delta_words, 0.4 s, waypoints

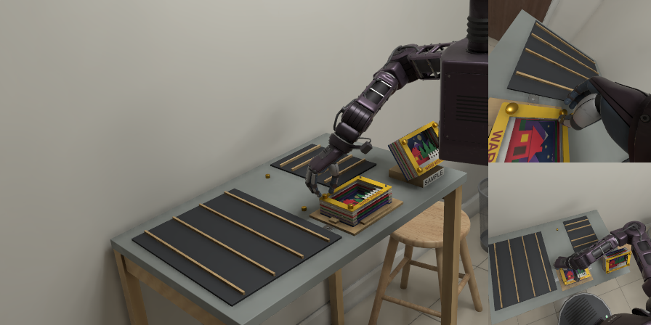R 121 757 1413, 0 100 1, -98 0 -21, 20, tips 12 23 105, 17 55 105, 3 55 105, -10 55 102, -23 57 92. Base. Camera 834, -5 42 91, 99 11 0

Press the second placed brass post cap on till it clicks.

R left 19 up 8 away 1 tipnear 1 open 1t500500500i500500500m499501500r500500500l500500500 B500500500
